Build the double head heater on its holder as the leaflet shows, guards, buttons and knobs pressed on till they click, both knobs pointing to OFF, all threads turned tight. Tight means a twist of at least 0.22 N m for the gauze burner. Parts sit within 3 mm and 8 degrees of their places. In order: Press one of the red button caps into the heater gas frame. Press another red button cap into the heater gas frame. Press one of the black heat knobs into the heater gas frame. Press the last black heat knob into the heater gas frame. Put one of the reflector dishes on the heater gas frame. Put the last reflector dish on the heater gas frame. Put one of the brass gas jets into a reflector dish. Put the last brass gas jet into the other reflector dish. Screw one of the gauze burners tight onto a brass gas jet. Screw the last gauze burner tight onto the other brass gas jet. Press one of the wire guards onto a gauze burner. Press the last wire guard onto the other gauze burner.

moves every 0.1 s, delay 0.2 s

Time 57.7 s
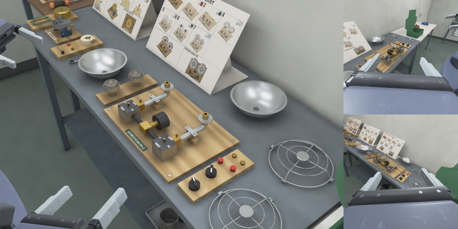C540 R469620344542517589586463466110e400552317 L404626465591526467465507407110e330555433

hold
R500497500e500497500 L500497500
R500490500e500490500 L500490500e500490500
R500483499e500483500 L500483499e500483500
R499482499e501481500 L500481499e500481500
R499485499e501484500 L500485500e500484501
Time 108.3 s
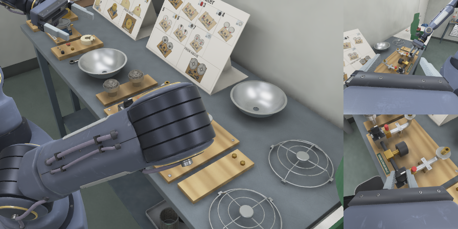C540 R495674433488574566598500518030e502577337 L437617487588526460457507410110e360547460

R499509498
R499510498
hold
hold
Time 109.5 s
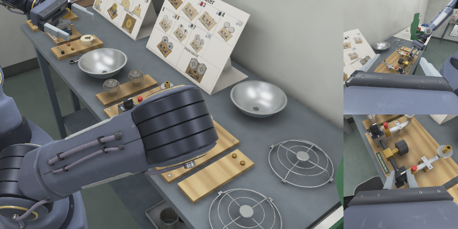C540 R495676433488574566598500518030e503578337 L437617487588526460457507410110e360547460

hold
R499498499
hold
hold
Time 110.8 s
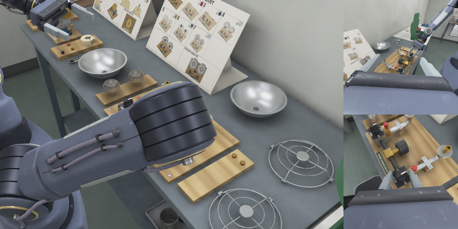C540 R495675432488575565598500518045e501576337 L437617487588526460457507410110e360547460

R509467498505505504497
R513475502507508506500
R515485506509511508500
R517490507511512508500
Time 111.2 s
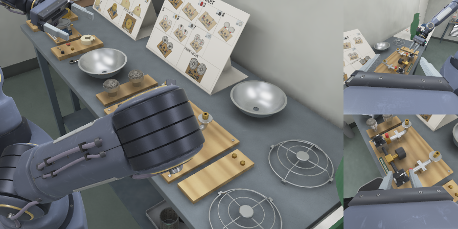C540 R499661432489570571599504511045e497574328 L437617486588526460457507410110e360547460

R516493506511512507500
R517495506511514507500
R516496507510514507500
R517497507509514507500
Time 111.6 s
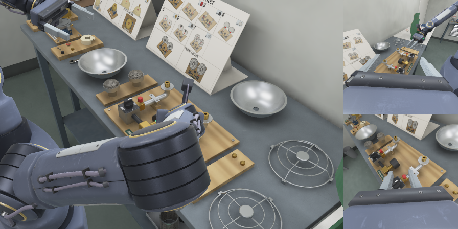C540 R507658435497557582598516493042e501584320 L437617486588526460457507410110e360547460

R518497507509514507500
R517498507508514507500
R518499506508515506500
R518499507507515506500
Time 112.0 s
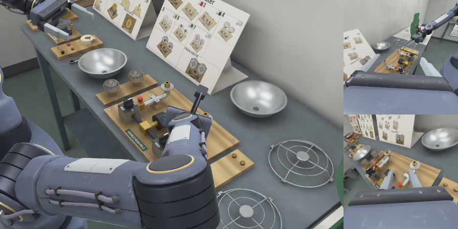C540 R515657438509546588593528475042e505594317 L437617486588526460457507410110e360547460

R518500506506515507500
R519500507506516507500
R520501507505516507500e508509511
R520502507504516507500e508504515
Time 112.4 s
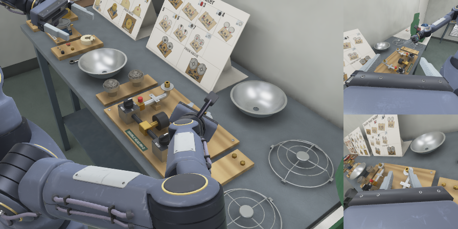C540 R522657441524540589583539460042e508602319 L437617487588526460457507410110e360547460

R520502506503516508500e508503516
R520503506502515509500
R520504506501515510500
R519504507500514511500
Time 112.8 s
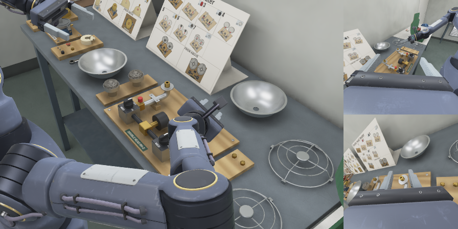C540 R532658444540539583566551445042e512603325 L437617486588526460457507410110e360547460

R519504507499513511500
R518505506499512512500
R518506507499512513500
R517507507499511514500
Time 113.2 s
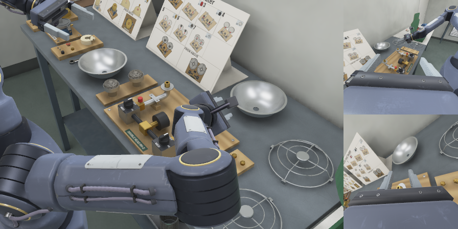C540 R541661447549546574543560433042e513599335 L437617487588526460457507410110e360547460

R515506507499510515500
R515506506499509515500
R514507507499508516500
R513508507500507516500
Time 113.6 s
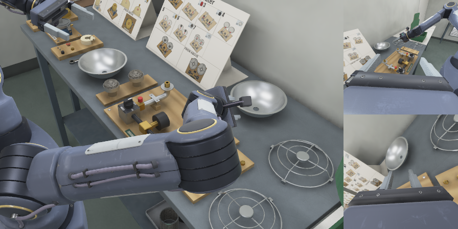C540 R549665451548560564514567427042e513593345 L437617487588526460457507410110e360547460

R513507508501507516500
R513507508502507516500
R512507509502507516500
R511511511503506516500
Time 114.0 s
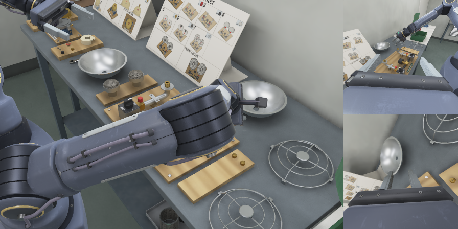C540 R555668454540569561493568427042e511588355 L437617487588526460457507410110e360547460

R511513512503505515500
R509515512502504510500
R507514512501502505500
R503508508
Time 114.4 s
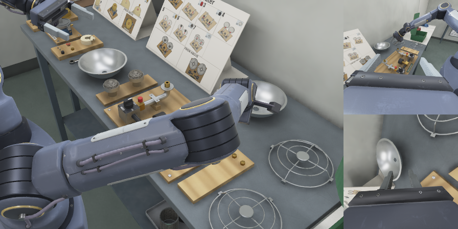C540 R561673459529574561472567432042e516602357 L437617487588526460457507410110e360547460

R501502502
hold
hold
R501504503501500500500
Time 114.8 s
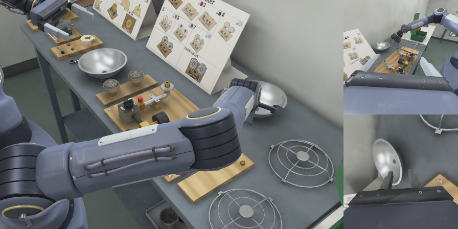C540 R562677462528575561469567432042e517605359 L437617487588526460457507410110e360547460

R503509506
R504511508
R504511509
R504511509
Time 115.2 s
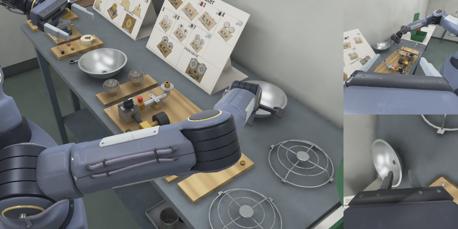C540 R564680465528574561469567433042e518609362 L437617487588526460457507410110e360547460

R503510508
R501505505
R500501501
hold
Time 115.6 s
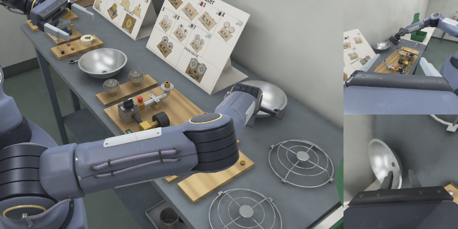C540 R565684468528574561469567433042e518613366 L437618487588526460457507410110e360547460

R499499499500501500460
R499499499500500500460
R499499500500500500460
R500499499
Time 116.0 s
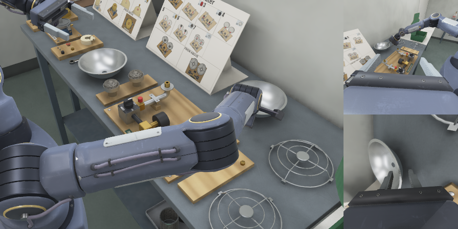C540 R565684468528574561469567433042e518613366 L437617487588526460457507410110e360547460

R499499499500500500462
R500499499
hold
hold
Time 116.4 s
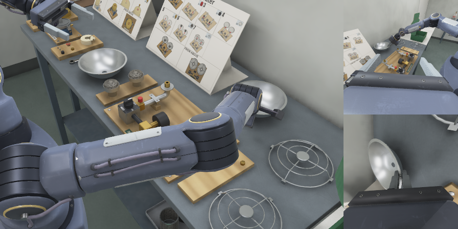C540 R565685468528574561469567433007e518613366 L437617487588526460457507410110e360547460

hold
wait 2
R499498499501500500500
hold
R499498499
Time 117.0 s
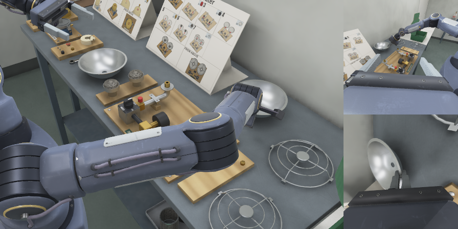C540 R565684468528574561469567433006e518613366 L437617487588526460457507410110e360547460

hold
hold
R499489499
R497480498
R488473491500499500500
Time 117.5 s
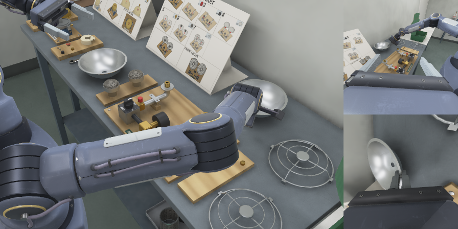C540 R565681468528574561469567433006e518612365 L437618487588526460457507410110e360547460

R478472483500498500500
R470473477500497499500
R465477474500496499500
R463478472500495500500
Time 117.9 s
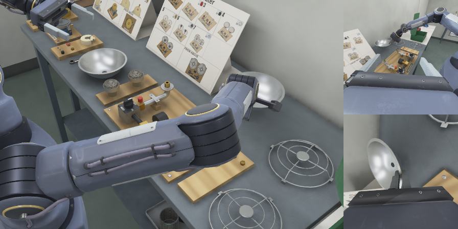C540 R557672462527574562471567432006e516600357 L437617487588526460457507410110e360547460

R462480471500495500500
R461480472500495500500
R461481472500496500500
R463481472500496500500
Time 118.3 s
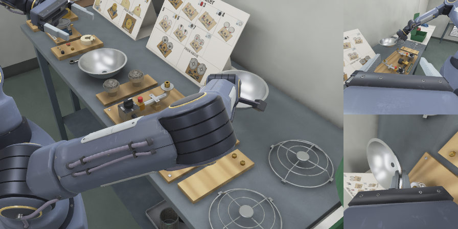C540 R540662450523574563476567430006e509585345 L437617487588526460457507410110e360547460

R463482472500495500500
R467488474500496500500
R473495478500497500500
R485506487
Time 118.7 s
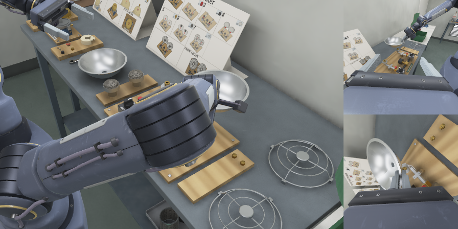C540 R525656438519574564481567428006e499574334 L437617486588526460457507410110e361547460

R495515496500499500500
R499512500
hold
hold
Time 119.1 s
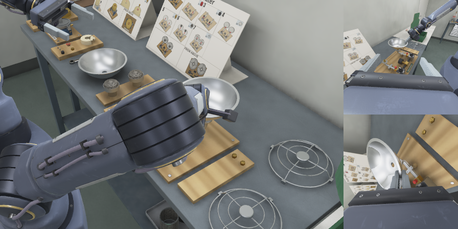C540 R521660435518575564482567428006e498573334 L437618487588526460457507410110e361547461

hold
R500500499499500501500
R500501499498500501500
R500503499
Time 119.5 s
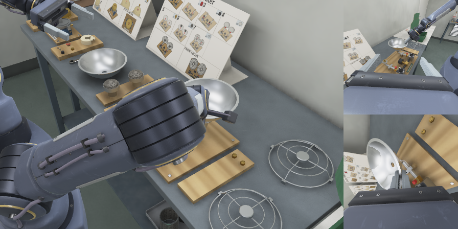C540 R521660435518575563482566427006e498573334 L437617487588526460457507410110e361547460

R500505500
R499507500
R499507499
R499507499
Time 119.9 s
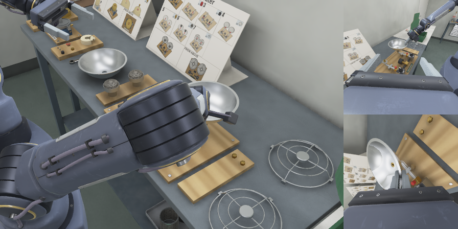C540 R521663435517576562481565426006e499574335 L437617487588526460457507410110e361547460

R500507499
hold
R499500500
hold
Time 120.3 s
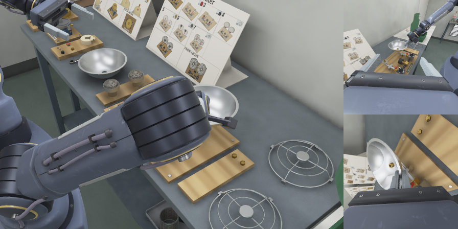C540 R522666435517576563481565426006e500574337 L437617487588526460457507410110e360547460

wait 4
R500500499
hold
hold
R499500500499500500529
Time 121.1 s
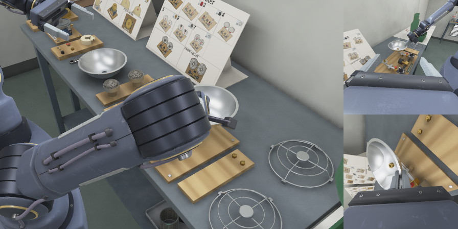C540 R521666435517576563482565426006e500574337 L437617487588526460457507410110e361547460

hold
hold
hold
hold
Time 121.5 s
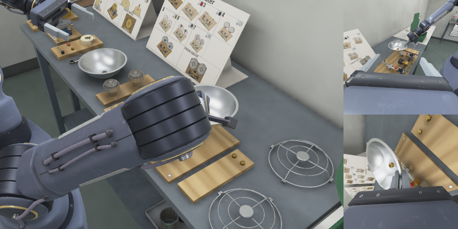C540 R521666435517576562481565426013e500574337 L437617487588526460457507410110e361547460

hold
hold
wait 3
R498492493 L495506506499499501500
R496483486 L492513513496497502460
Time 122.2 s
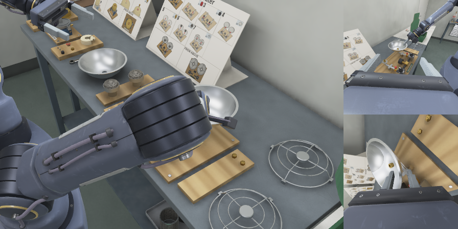C540 R521666435517576562481564426035e500574337 L437617487588526460457507410110e361547460

R494475480500498499500 L490516516493493503460
R494473477500496498500 L489516517490490505460
R497481480499492495500 L489515517488489506500
R501490485498487492491 L490514517488489506500
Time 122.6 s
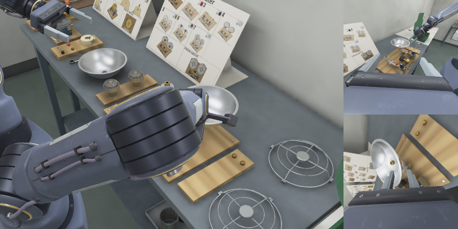C540 R520657428517576562484565425035e494572325 L433624493590527466466495406110e363548466

R504496490499485491500 L491514516488488506460
R505498491499485491500 L490514516487488507460
R504499491498485491500 L489514516487488507500
R504500491498485491500 L489514516488489506500
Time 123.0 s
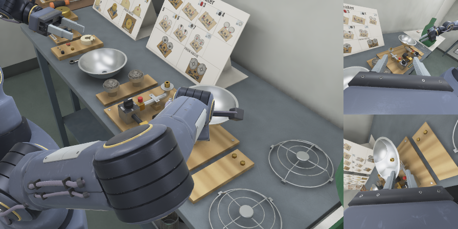C540 R521654422513576564509563423026e494579315 L429631501593530477484474405070e364550470

R505501491499485490500 L488514515488488506500
R506501492499485490500 L488514516488488507500
R505502492498485491500 L488514516487488507500
R505502492498485491500 L489514516487488506500
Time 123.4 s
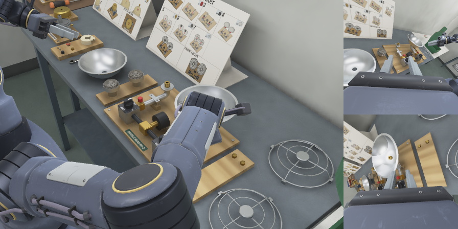C540 R523654419510576565535558427026e496588309 L424637508593536487504456410042e364551473

R506502492498485491500 L489514516488488506500
R506502492498484490500 L488514516488488507500
R506502493498485490500 L488515516487488507500
R506502493498485491500 L488515515487488506500
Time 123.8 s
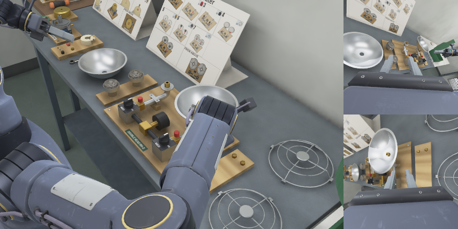C540 R526655415505577564559549436026e498597305 L420643516590543496525441423042e365552476

R506502492498485491500 L489515515488489506500
R506502492499485491500 L489515515488489507500
R506502492499485491500 L489515515487488507500
R506503492498485491500 L489515515487488507500
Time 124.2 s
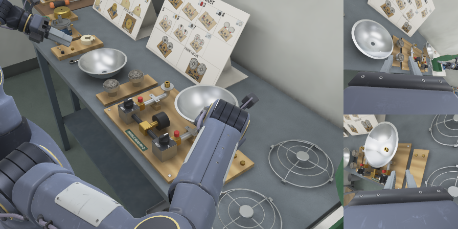C540 R529656412502578563578538451026e499604303 L415650522586551502543431442042e366554479

R506503492498485490500 L489517515488488507500
R506503493498485490500e503514499 L490517515488488506500
R506502492498485491500 L491517514488488506500
R506502492498485491500 L492516514488488507500
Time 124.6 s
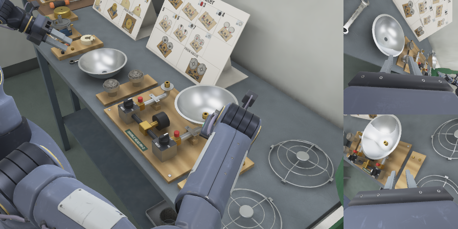C540 R532658409499580560592524470026e500609302 L411658529579560506559427465042e368557483

R506502492499485491500 L492518514487488507500
R506502492499485491500 L494519513487488506500
R505502492498486491500 L498521512488489506500
R505502492498488492500 L501523511490490506500
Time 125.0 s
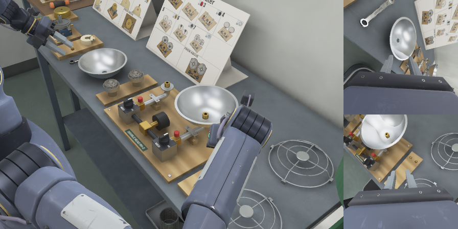C540 R535659406496581558599511491026e501614302 L408666536572569507570429491042e372560488

R507501491499490494500 L506522508493493504500
R507501490499493495500 L510519505
L507511502499499501500
R500500498500499499500
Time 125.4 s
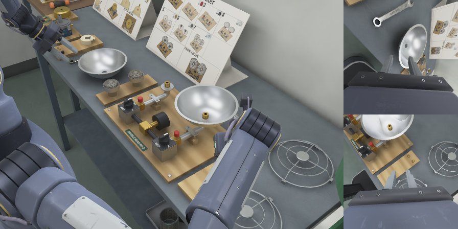C540 R538660402496583556600501507026e501616302 L411676539567574506574433506042e376566495

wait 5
L499499499
hold
hold
L503504500500500499500
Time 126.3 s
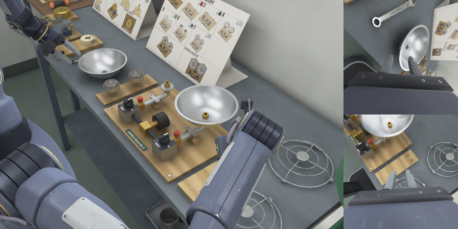C540 R539660401496583556600500508026e501616302 L411676540566575506574433507042e377566495

L507510501
L509513501
L510512501
L511511500
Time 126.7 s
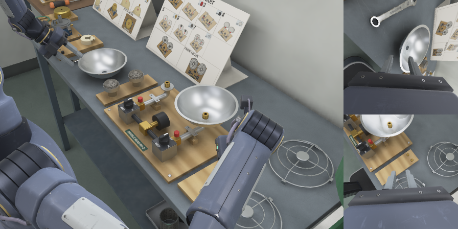C540 R539660401496583556600500508026e501616302 L414680540567574506574433507042e378569498

L510510500
L505506500
hold
hold
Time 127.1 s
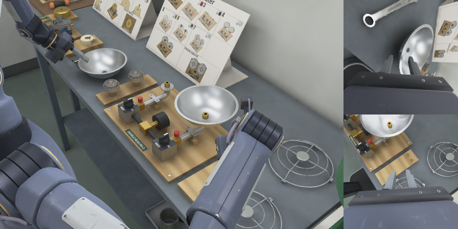C540 R539660401496583556600500508026e501616302 L418684540567574506574433507042e380572500

L499499499501500500460
L499499500501500500460
L499499500500500500460
L499499499500500500461
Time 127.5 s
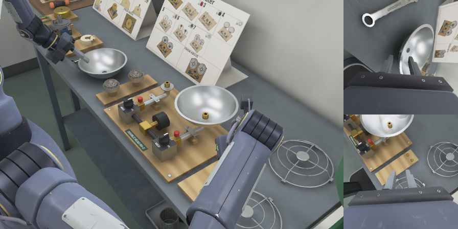C540 R539660401496583556600500508026e501616302 L418684540567574507574433507032e380571500

hold
hold
hold
hold
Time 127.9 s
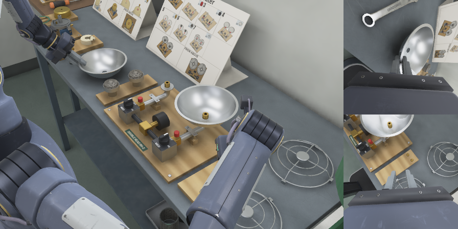C540 R539660401496583556600500508026e501616302 L418684540567574507574433507008e380571500

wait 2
L500489500
L502477498
L510467492500503499500
L521463486500506499500
L531465480500508499500
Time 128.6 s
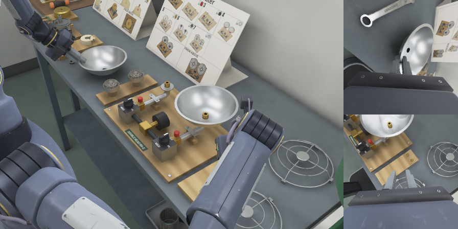C540 R539660402496583556600500508026e501616302 L419678540567574506574433506008e379566495

L538469475500510499500
L541474474500511499500
L542477473500511499500
L543480472500511499500
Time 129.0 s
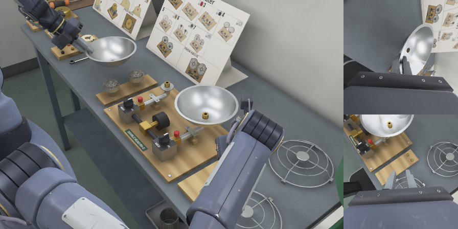C540 R539660401496583556600500508026e501616302 L433664531567574497574433496008e381558485

L544481471500511499500
L544484472500510499500
L545486471500511499500
L544489471500511499500
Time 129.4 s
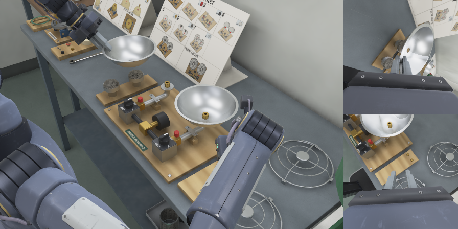C540 R539660401496583556600500508026e501616302 L453656518566574486572433484008e386555481

L544493471500510499500
L541502473500509499500
L535511477500507498500
L522518486500504498500
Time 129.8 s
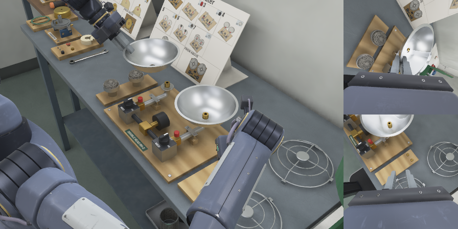C540 R539660401496583556600500508026e501616302 L473652505563574476568432472008e395556480

L508519495
L500512499
L498504500500500500500
hold
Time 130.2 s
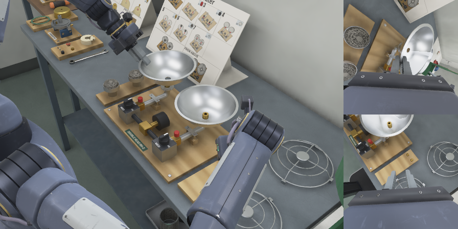C540 R539660401496583556600500508026e501616302 L481660500563573473566432469008e401561483

hold
L498499501500500501500
L498499501501500502500
L499502501
